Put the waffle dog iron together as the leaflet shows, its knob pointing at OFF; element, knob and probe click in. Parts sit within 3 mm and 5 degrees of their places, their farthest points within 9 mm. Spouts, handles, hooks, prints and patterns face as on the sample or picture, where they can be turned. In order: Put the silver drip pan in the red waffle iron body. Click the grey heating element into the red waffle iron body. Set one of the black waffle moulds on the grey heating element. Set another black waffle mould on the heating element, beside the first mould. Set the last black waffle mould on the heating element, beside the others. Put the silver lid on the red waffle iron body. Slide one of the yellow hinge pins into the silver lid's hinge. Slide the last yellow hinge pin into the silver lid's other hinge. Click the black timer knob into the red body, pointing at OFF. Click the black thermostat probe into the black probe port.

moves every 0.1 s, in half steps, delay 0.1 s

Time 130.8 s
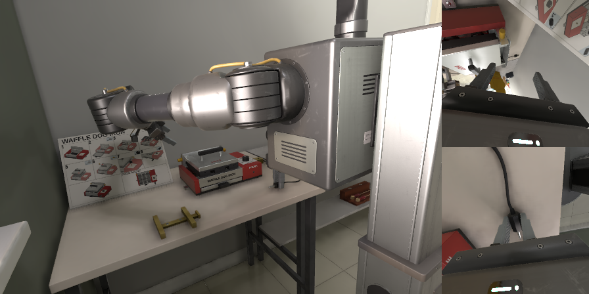C515 R546612478498600499541500409022e582511518 L438560514547562563462450578080e426516411

R492470506500506500500
R486470511500512500500
R482478513501530498500e495478496
R482488511499546498500e495490496
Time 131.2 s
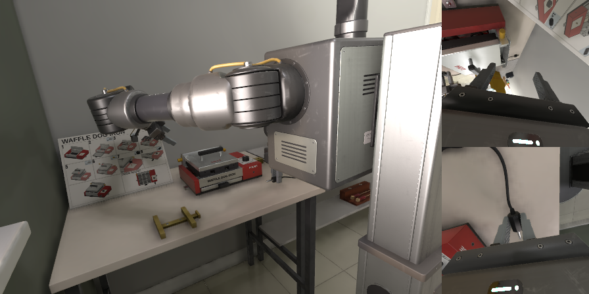C515 R544606480498600500534500406022e582506518 L438560514547562563462450578080e426516411

R482496511498556499500e495500496
R482498511500558500500
R484498512500558500500
R485498510500558500500
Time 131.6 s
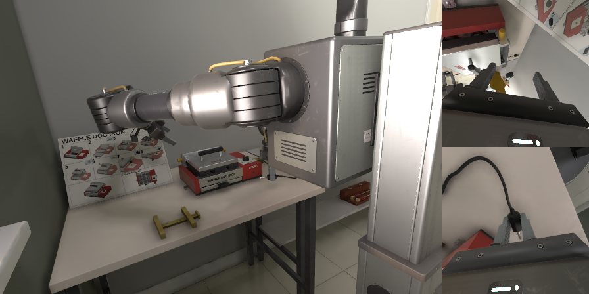C515 R540606483499600499495499400022e581505517 L438560514547562563462450578080e426516411

R485498510500558500500
R483498510501560498500
R482498511501560498500
R482498511500558500500
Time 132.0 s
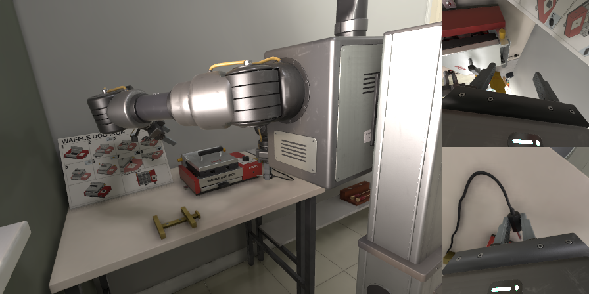C515 R537605485499600500453499412022e580507517 L438560514547562563462450578080e426516411

R485498510500558500500
R484498512500558500500
R484498512500556500500
R485500510500550500500e493502496 Le500502500
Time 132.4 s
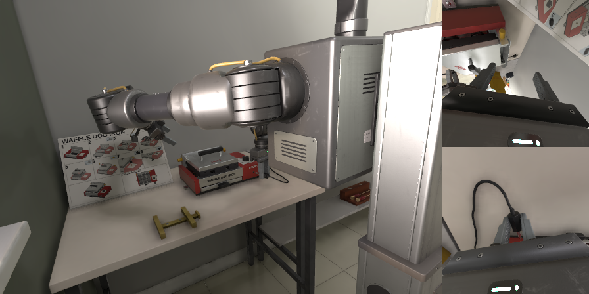C515 R533605487500600500421500439022e580509517 L438560514547562563462450578080e426516411

R488504511500534500500
R492508512500516500500
R495508509
R496506505
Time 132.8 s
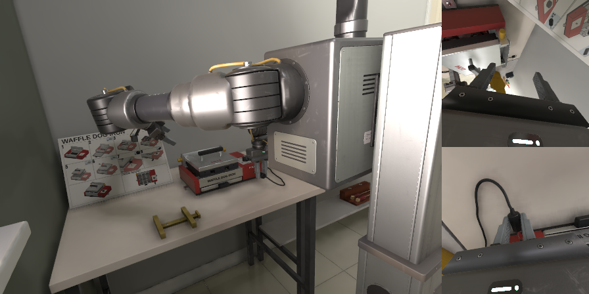C515 R531606490500600500410500457022e579510516 L438560514547562563462450578080e426516411

R499504502
hold
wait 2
R499500502
R496500505501500498500
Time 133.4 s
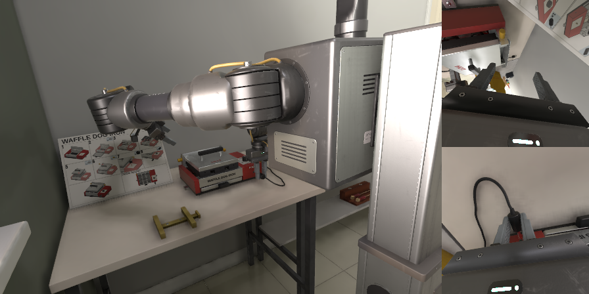C515 R531607490500600500410500457022e579511516 L438560514547562563462450578080e426516411

R495500509
R495498509
R497498512
R497498512
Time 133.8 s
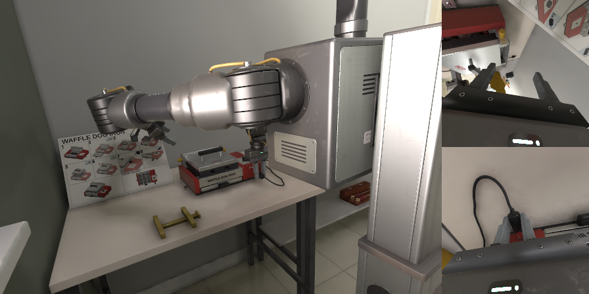C515 R530607492501600500410500457022e578511516 L438560514547562563462450578080e426516411

R495500511
R495500511
R495500511
R495498511
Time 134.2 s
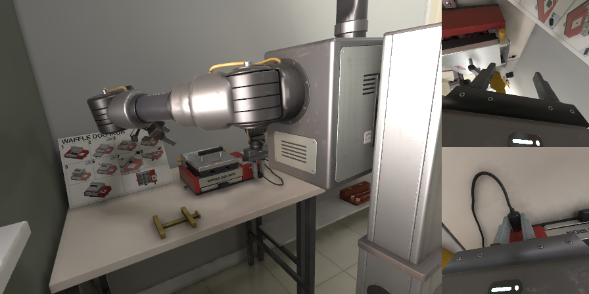C515 R529607494501600500410500457022e578510516 L438560514547562563462450578080e426516411

R494500513
R491500516
R491500516
R494500515
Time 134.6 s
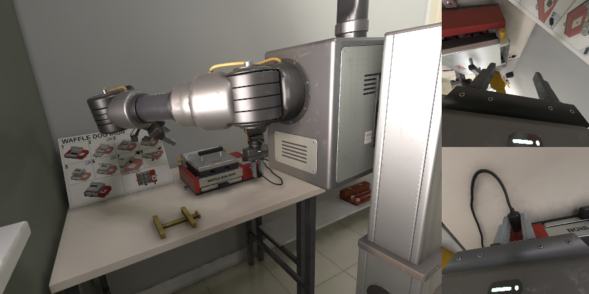C515 R528607496501600500410500457022e578511516 L438559514547562563462450578080e426516411

R491500518
R489500524
R488500528
R485500531
